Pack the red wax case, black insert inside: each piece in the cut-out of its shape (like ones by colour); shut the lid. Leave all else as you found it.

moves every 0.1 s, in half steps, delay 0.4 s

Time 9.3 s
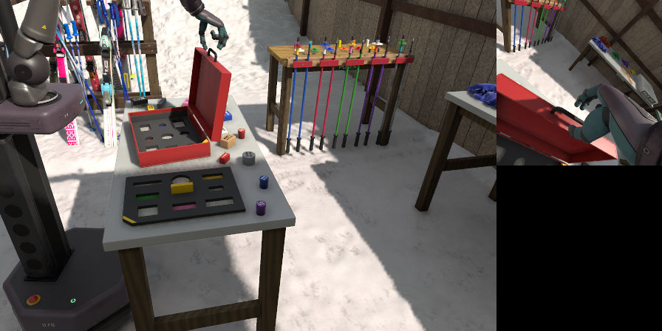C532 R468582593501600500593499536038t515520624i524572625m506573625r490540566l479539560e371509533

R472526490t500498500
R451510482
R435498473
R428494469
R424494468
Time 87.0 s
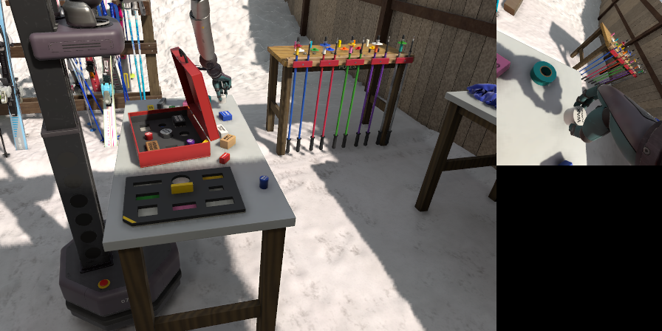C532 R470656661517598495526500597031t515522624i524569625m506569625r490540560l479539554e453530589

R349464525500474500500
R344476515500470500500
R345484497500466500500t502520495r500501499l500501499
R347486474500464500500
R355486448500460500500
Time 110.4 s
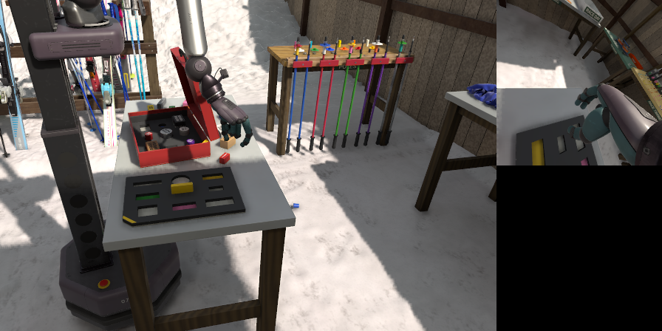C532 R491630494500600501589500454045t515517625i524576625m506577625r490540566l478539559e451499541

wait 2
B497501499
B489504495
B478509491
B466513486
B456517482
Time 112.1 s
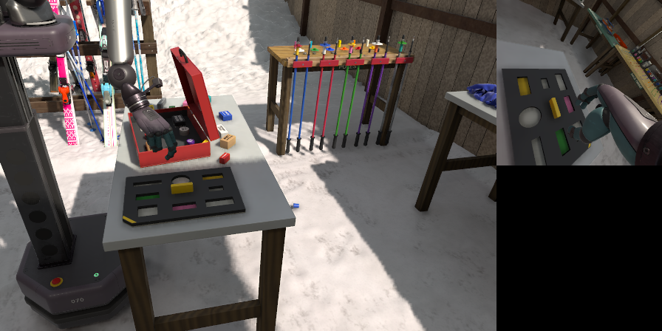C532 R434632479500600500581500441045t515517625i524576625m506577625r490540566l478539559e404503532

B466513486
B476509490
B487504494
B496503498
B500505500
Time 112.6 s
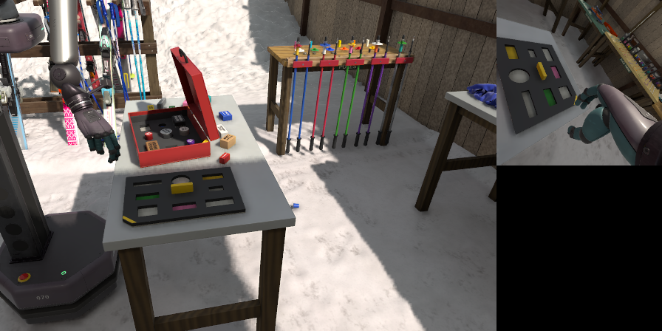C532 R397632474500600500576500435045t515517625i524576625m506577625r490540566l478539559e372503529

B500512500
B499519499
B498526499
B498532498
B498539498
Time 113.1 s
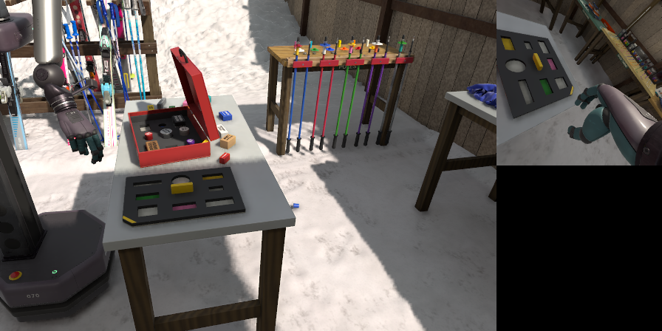C532 R389632473500600500574500433045t515517625i524576625m506577625r490540566l478539559e364503529

B498544497
B498549498
B497554497
B497559497
B497563496
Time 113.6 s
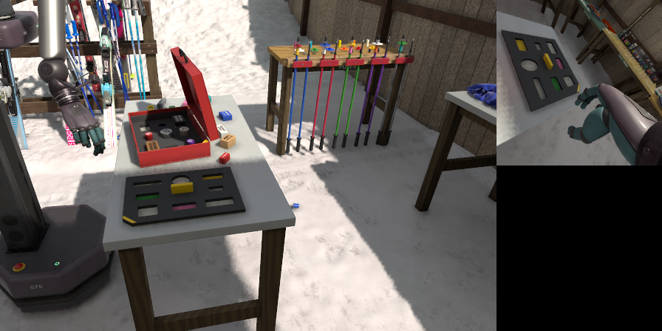C532 R386632484500600500574500433045t515517625i524576625m506577625r490540566l478539559e361502542

B497566497
B497570496
B497573496
B497575496
B496576496
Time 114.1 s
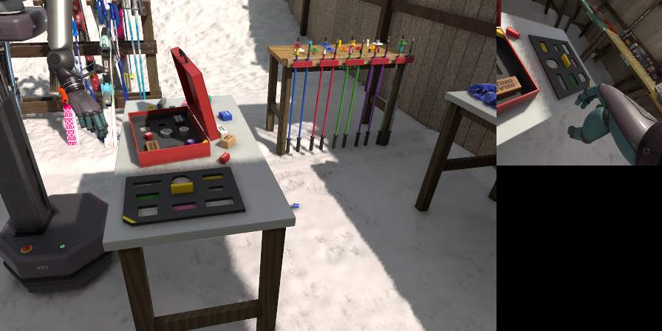C532 R379632513500600500573500432045t515517625i524576625m506577625r490540566l478539559e355503569

B496577496
B496578495
B497578496
B497577496
B497576496
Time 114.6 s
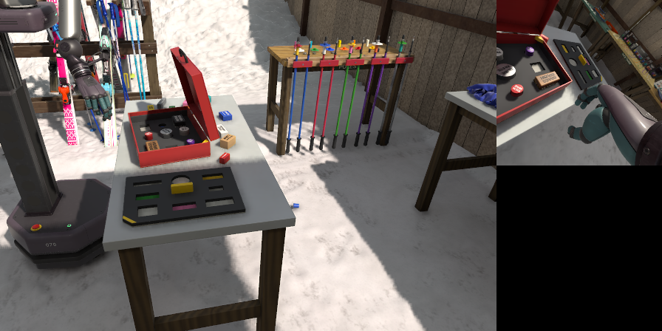C532 R371632548500600500572500431045t515517625i524576625m506577625r490540566l478539559e348503605

B496574496
B496572496
B497569496
B497565496
B497561497
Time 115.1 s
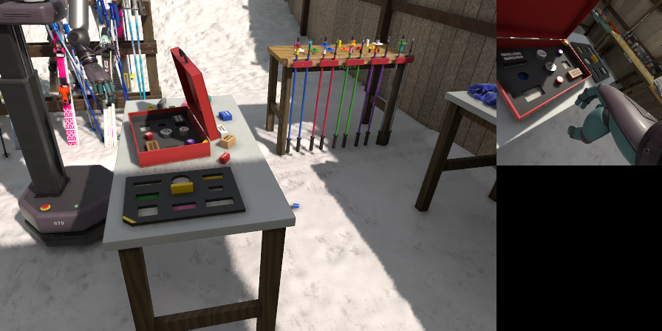C532 R364632582500600500571500430045t515517625i524576625m506577625r490540566l478539559e341503642

B497557497
B498552497
B498547497
B498541498
B498536498
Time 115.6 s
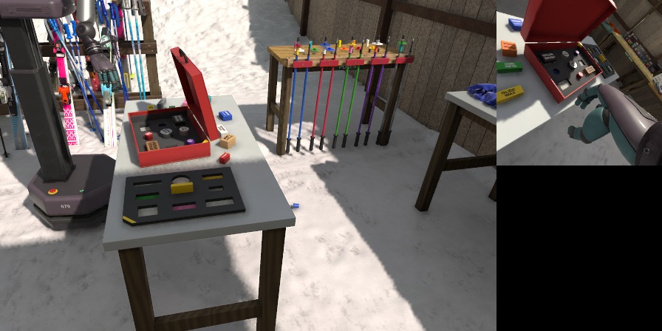C532 R357632619500600500570500429045t515517625i524576625m506577625r490540566l478539559e335503676

B499529499
B499523499
B499516499
B499510499
B501504500
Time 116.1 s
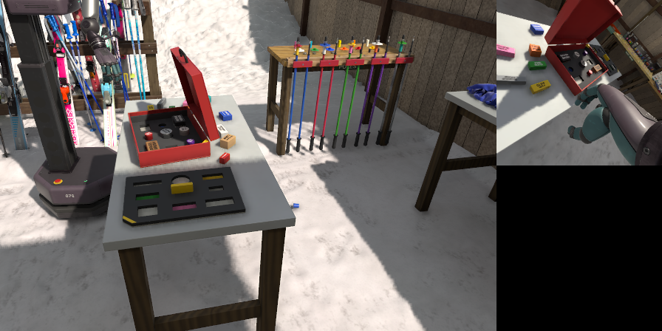C532 R353632641500600500570500428045t515517625i524576625m506577625r490540566l478539559e332503698

B505502499
B512504498
B521508497
B530511497
B537513496
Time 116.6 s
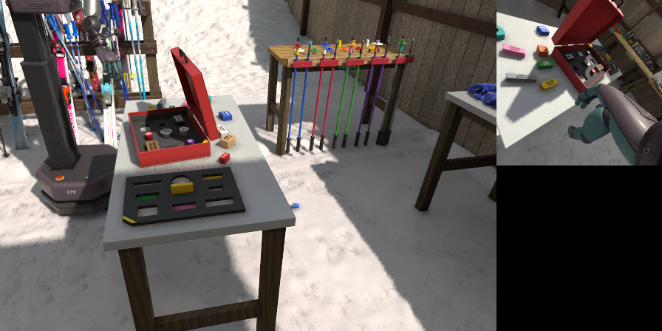C532 R351632648500600500570500428045t515517625i524576625m506577625r490540566l478539559e331503705

B544516495
B550518494
B556520494
B560521493
B564522493
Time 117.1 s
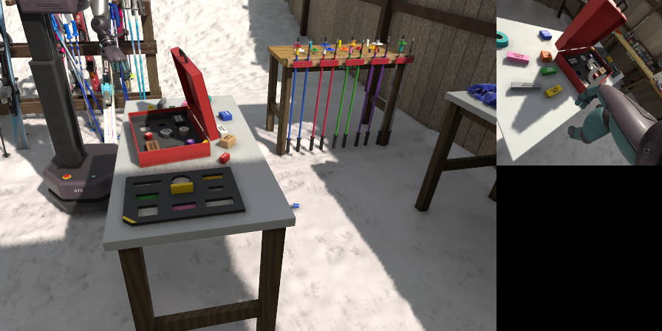C532 R360632651500600500569500428045t515517625i524576625m506577625r490540566l478539559e342503709

B567523492
B570524492
B571525492
B571525492
B570524492
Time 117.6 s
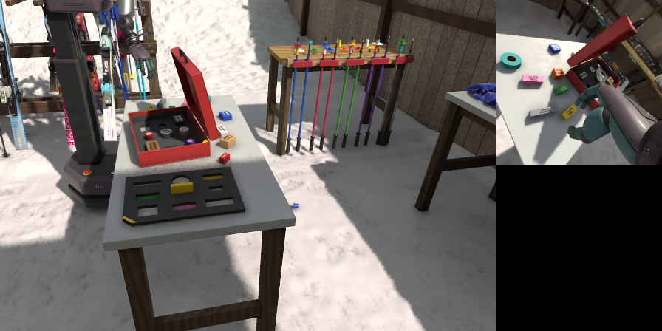C532 R388632661500600500567500426045t515517625i524576625m506577625r490540566l478539559e369503719

B569523492
B566523492
B562522493
B557520493
B552518494
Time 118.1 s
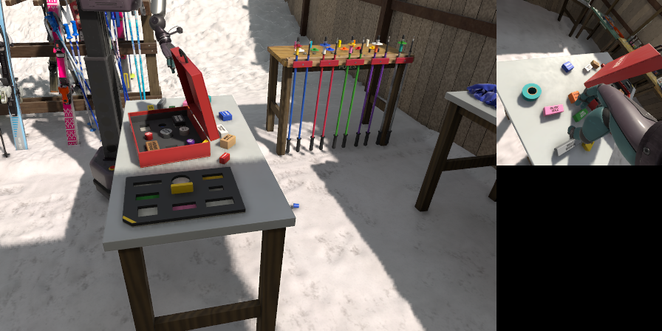C532 R420632673500600500565500424045t515517625i524576625m506577625r490540566l478539559e403503731

B546516494
B540514496
B533511496
B525509497
B516506498
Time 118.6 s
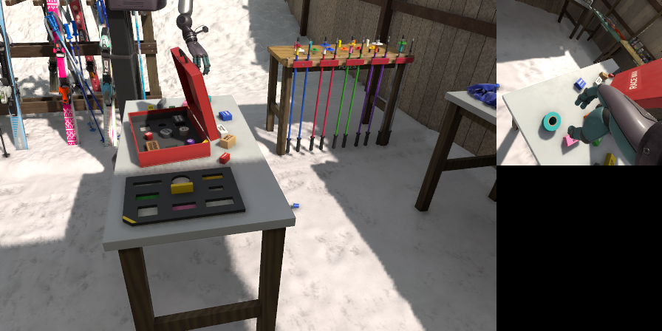C532 R449632681500600500563500422045t515517625i524576625m506577625r490540566l478539559e433502740

B508503500
hold
hold
B501501499
B503501499
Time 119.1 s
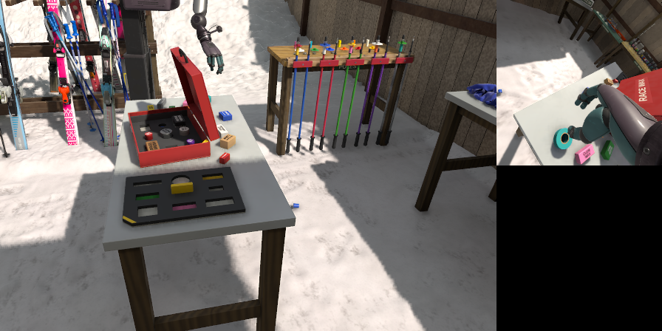C532 R463632685500600500562500422045t515517625i524576625m506577625r490540566l478539559e448502744

B505502499
B505502500
B506502499
B506502499
B507502499
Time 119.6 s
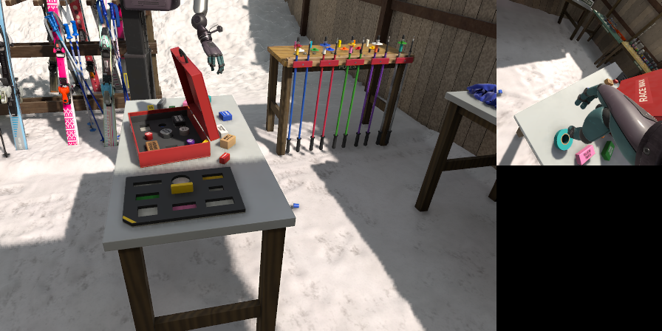C532 R464632685500600500562500421045t515517625i524576625m506577625r490540566l478539559e449503745

B508503500
B509503499
B509503499
B509503499
B510504499
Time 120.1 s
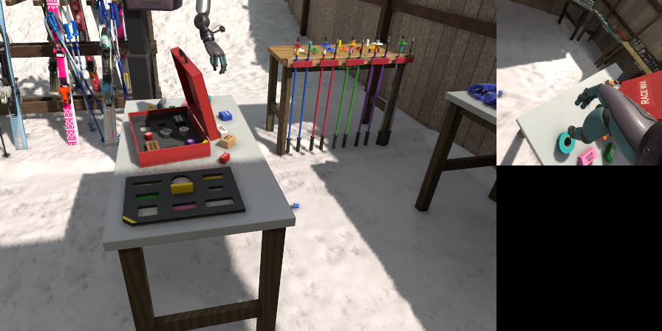C532 R467632686500600500562500421045t515517625i524576625m506577625r490540566l478539559e452503746

B510504499
B511504499
B511503499
B511504498
B510504498
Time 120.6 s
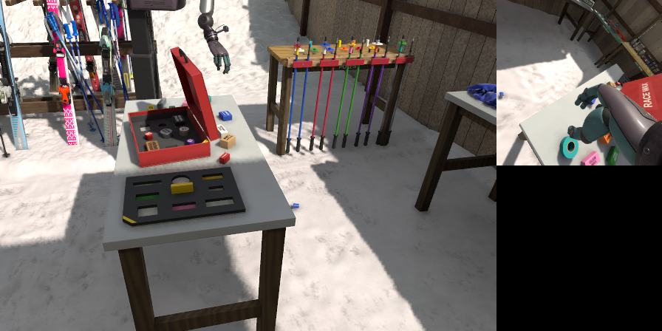C532 R471632687500600500562500421045t515517625i524576625m506577625r490540566l478539559e457503747

B510504499
B511503499
B511504499
B510504499
B509504499
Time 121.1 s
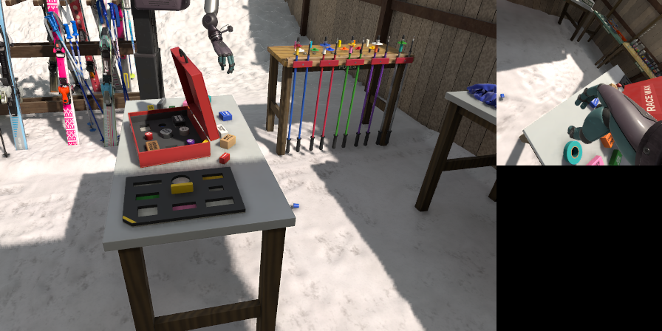C532 R476632689500600500561500421045t515517625i524576625m506577625r490540566l478539559e462503748

B509503499
B509503499
B508502499
B507502499
B507502499
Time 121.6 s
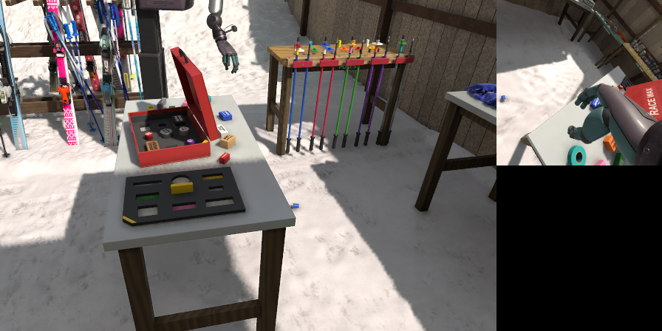C532 R481632690500600500561500421045t515517625i524576625m506577625r490540566l478539559e467503750

B506503499
B505502499
B504502500
B504501500
hold
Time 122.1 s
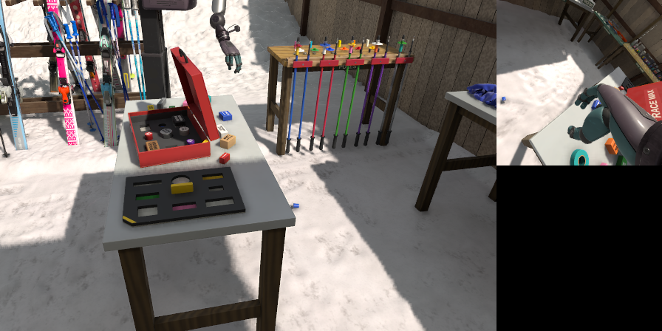C532 R485632691500600500561500420045t515517625i524576625m506577625r490540566l478539559e471503751

B501500499
hold
hold
hold
hold
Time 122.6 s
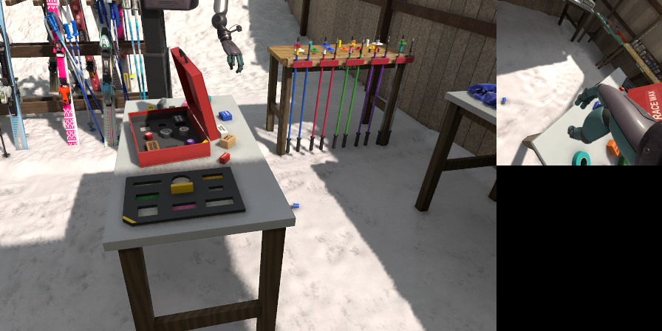C532 R487632692500600500560500420045t515517625i524576625m506577625r490540566l478539559e473503751

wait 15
B505498501
B516492502
B531484504
B542477505
B547475505
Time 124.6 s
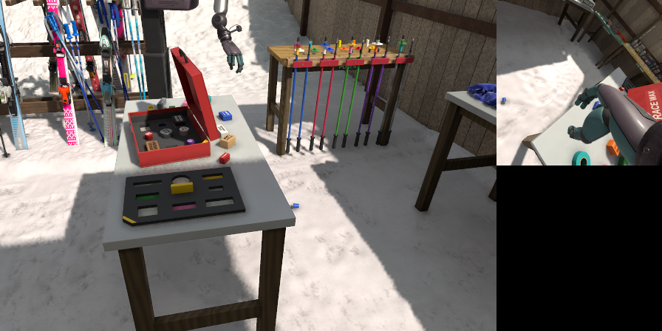C532 R487632691500600500560500420045t515517625i524576625m506577625r490540566l478539559e473503751

B543477505
B533483504
B517491502
B507498501
B509503502
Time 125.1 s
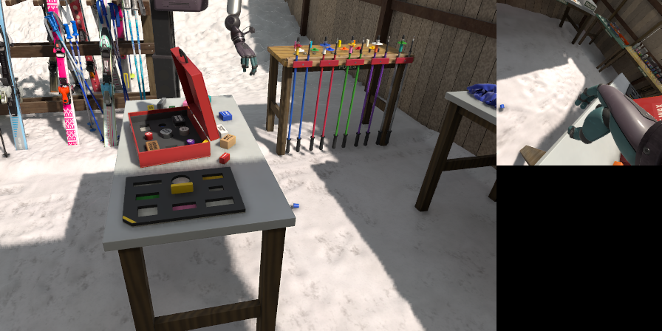C532 R503632684500600500561500421045t515517625i524576625m506577625r490540566l478539559e489503744

B520505505
B533507507
B543507509
B552509510
B558510511
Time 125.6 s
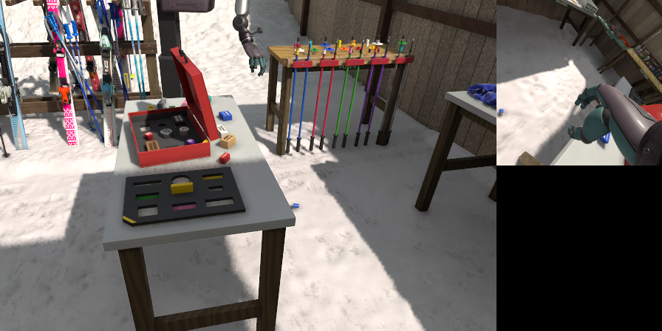C532 R513632680501600500562500422045t515517625i524576625m506577625r490540566l478539559e499502740

B562512513
B565512514
B566512514
B566512513
B563512513
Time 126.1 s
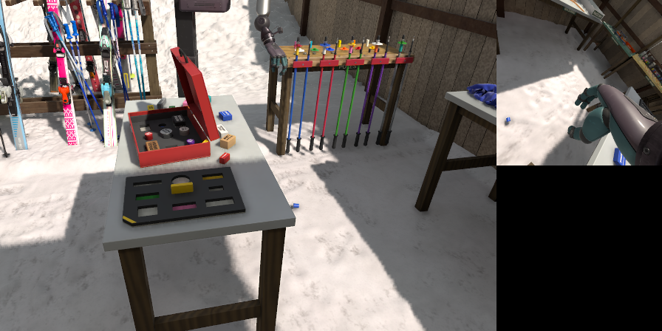C532 R543632688500600500565500424045t515517625i524576625m506577625r490540566l478539559e523503746

B559511512
B554510511
B547509510
B538507508
B527505506
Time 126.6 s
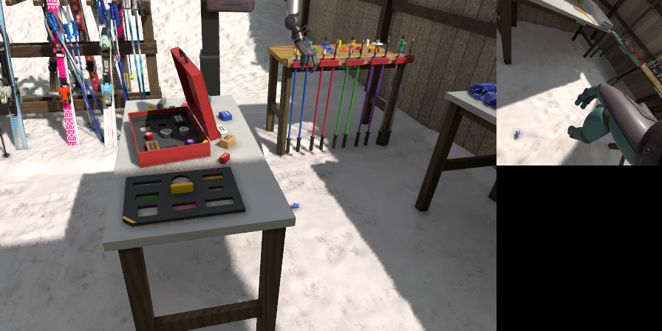C532 R582633701500600500569500427045t515517625i524576625m506577625r490540566l478539559e558503758

B517503503
hold
hold
hold
hold
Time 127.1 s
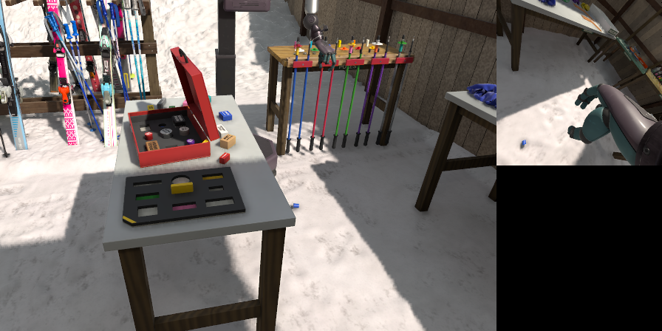C532 R603632709500600500571500429045t515517625i524576625m506577625r490540566l478539559e581502766

hold
hold
hold
hold
hold
